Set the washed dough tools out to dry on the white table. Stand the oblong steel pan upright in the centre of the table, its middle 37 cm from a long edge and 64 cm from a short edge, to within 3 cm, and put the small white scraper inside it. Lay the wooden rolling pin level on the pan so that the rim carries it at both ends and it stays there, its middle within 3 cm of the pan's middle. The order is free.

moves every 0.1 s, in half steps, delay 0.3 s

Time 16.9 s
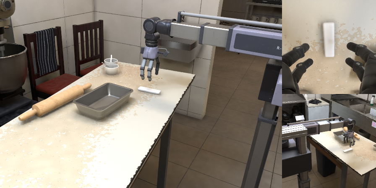C526 R516630572500600500460500409073t518452647i518541647m482541646r482459646e538568559

R500534500e498532500
R500550500e498544500
R500558500e498548500
R500560500e498546500
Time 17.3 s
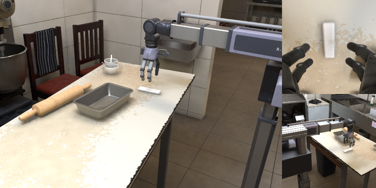C526 R516632572500600500460500409074t518454647i518545647m482545647r482455646e538569559

R500558500e498546500
R500556500e498546500
R500548500e498546500
R500532500e498532500
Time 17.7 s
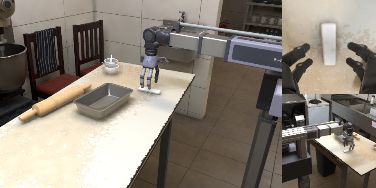C526 R516642572500600500460500408075t518455647i518545647m482545646r482455646e538579559

hold
hold
hold
hold
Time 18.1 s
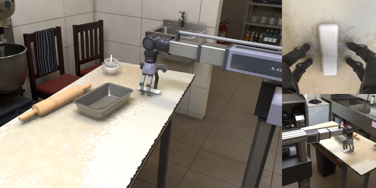C526 R516650572500600500460500408075t518455647i518546647m482545646r482455646e538588559

Rt500503500i500497500m500496500r500504500
Rt500509500i500491500m500491500r500509500
Rt500512500i500488500m500488500r500512500
Rt500512500i500488500m500488500r500512500
Rt500512500i500488500m500488500r500512500
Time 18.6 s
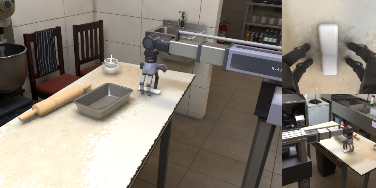C526 R516649572500600500460500408072t518456647i518544647m482543646r482457646e538588559

Rt500512500i500488500m500488500r500512500
Rt500512500i500488500m500488500r500512500
Rt500503499i500495499m500496499r500504499
Rt500512495i500482494m500483494r500517494
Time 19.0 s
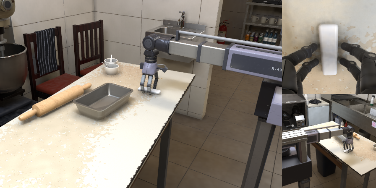C526 R516649572500600500460500408041t518472647i518530647m482529647r482471647e538588559

Rt500522490i500469486m500469486r500530486
Rt500527488i500463482m500463482r500536482
hold
Ri500464482
hold
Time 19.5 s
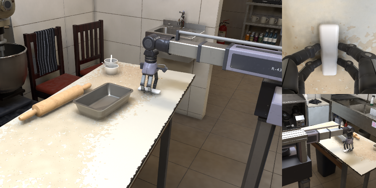C526 R516649572500600500460500408030t518478646i518524646m482523646r482477646e538588559

hold
R500490500e498490500
R500474500e498474500
R500458500e498460500
R500446500e498454500
R500438500e498452500
R500440500e498454500
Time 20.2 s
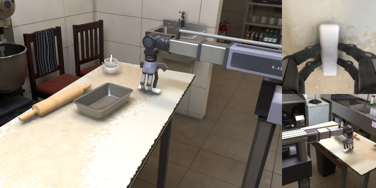C526 R516646572500600500460500408029t518478646i518524646m482523646r482478646e538583559

R500442500e498454500
R500448500e498454500
R500464500e498464500
hold
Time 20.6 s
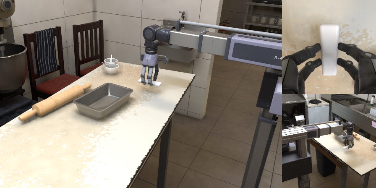C526 R516637572500600500460500408029t518478646i518524646m482523646r482478646e538576559

hold
hold
hold
hold
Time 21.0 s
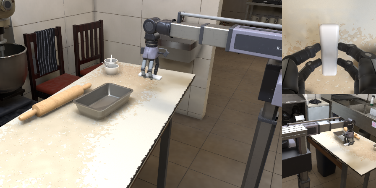C526 R516630572500600500460500408029t518478646i518524646m482523646r482478646e538568559

R486500489500512500500
R472500476500526500500
R457500461500542500500
R448500453500550500500
R437500445500558500500
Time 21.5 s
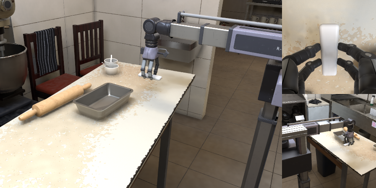C526 R515630571500600500457500410029t518478646i518524646m482523646r482478646e537569558

R435500445500560500500
R435500445500562500500
R434500442500564502500
R434500442500564502500
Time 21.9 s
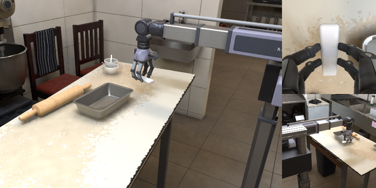C526 R505630562500600500429500429029t518478646i518524646m482523646r482478646e527569550

R436500443498562500500
R434500442498562500500
R434500442500562502500
R436500443500562502500
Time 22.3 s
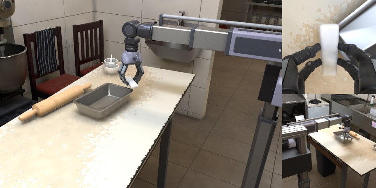C526 R491630550500600501405500467029t518478646i518524646m482523646r482478646e514569540

R437500445500560500500
R441500450500556500500
R449500457500548500500
R462500466500536502500
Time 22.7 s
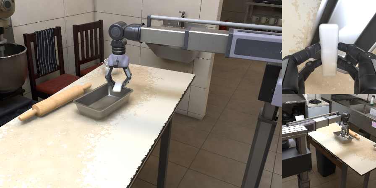C526 R477630538500600500401500511029t518478646i518524646m482523646r482478646e502569530

R472500476500526502500
R486500487498514502500
R497500495498506500500
R500500500
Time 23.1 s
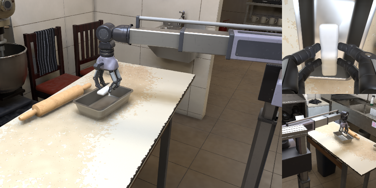C526 R467630529500600501410500545029t518478646i518524646m482523646r482478646e491569523

hold
hold
hold
R500504500
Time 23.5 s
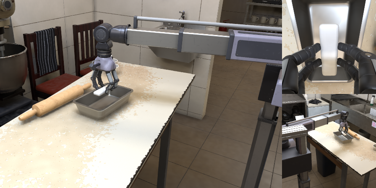C526 R465630527500600500414500551029t518478646i518524646m482523646r482478646e489569521

R500518500e500518498
R500534500e500534498
R500550500e500542498
R500558500e500548498
R500560500e500548498
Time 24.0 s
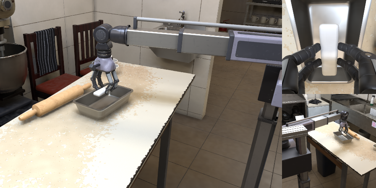C526 R465631527500600500414500551029t518478646i518524646m482523646r482478646e489570521

R500558500e500546498
R500554500e500546498
R500540500e500540498
hold
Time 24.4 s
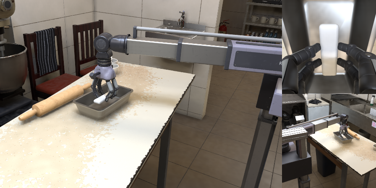C526 R465641527500600500414500550029t518478646i518524646m482523646r482478646e489580521

hold
hold
hold
Rt500523490i500467485m500467485r500532486
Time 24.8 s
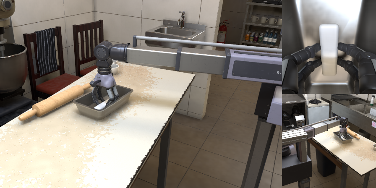C526 R465649527500600500414500550029t518478646i518523646m482523646r482477645e489587521

Rt500511496i500484495m500484495r500515495
Rt500499500i500500501m500500501r500500501
Ri500501500m500501500r500499500
Rt500499500i500501500m500501500r500499500
Rt500499499i500501499m500501499r500499499
Rt500497500i500503500m500503500r500497500
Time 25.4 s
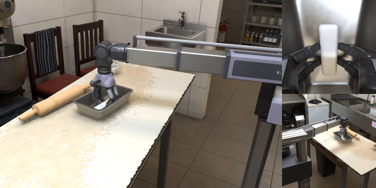C526 R465649527500600500414500550033t518476646i518525647m482524647r482476646e489587521

Rt500493500i500507500m500507500r500493500
Ri500506500
Ri500503500m500504500r500496500
hold
R500490500e500490498
R500474500e500474498
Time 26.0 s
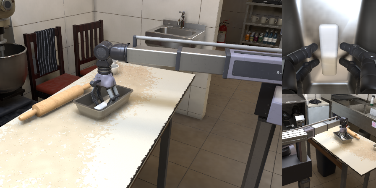C526 R465649527500600500414500550047t518469646i518532646m482531646r482469646e489587521

R500458500e500460498
R500446500e500454498
R500440500e500452498
R500440500e500454498
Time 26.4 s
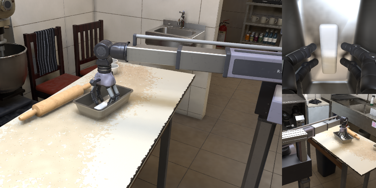C526 R465646527500600500414500550047t518468646i518532646m482532646r482468646e489585521

R500442500e502454498
R500448500e502454498
R500466500e500466498
hold
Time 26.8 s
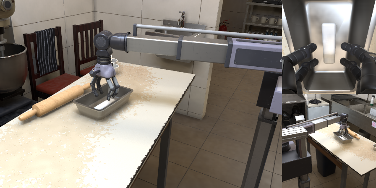C526 R465635527500600500414500550047t518468646i518532646m482532646r482468646e489572521

hold
hold
hold
hold
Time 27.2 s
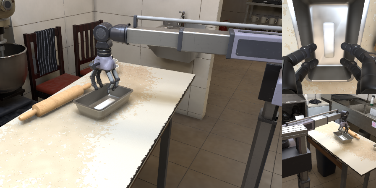C526 R465629527500600500414500550047t518468646i518532646m482532646r482468646e489568521

R479500502t500494500i500506500m500506500r500494500
R453500503t500488500i500512500m500512500r500488500
R424500501t500484500i500517500m500516500r500483500
R408500502t500483500i500518500m500518500r500482500
R395500504500502500500t500488500i500513500m500513500r500487500
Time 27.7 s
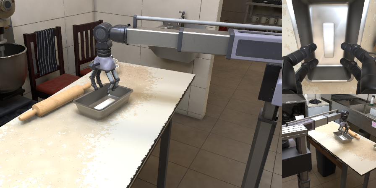C526 R464629527500600500414500550050t518467646i518533646m482533646r482467646e488568522

R391500505m500508500
R391500503
R394500502
R402500503
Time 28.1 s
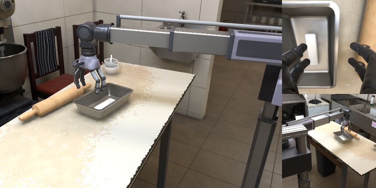C526 R446630528501600500414501551089t518447646i518552647m482552647r482447646e470568522

R414500503502502502500
R435498501
R453498501
R477500502500500500500
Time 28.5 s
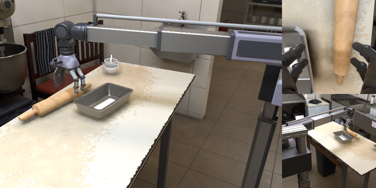C526 R424630528501600500414501551094t518445646i518555647m482555647r482445646e448568524

hold
hold
hold
R500500500
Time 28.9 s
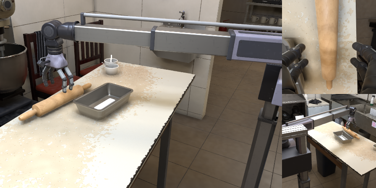C526 R413629529500600500415500552094t518445646i518555647m482555647r482445646e438568524

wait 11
R500502500
R500514500e500514502
R500532500e500532502
R500548500e500544502
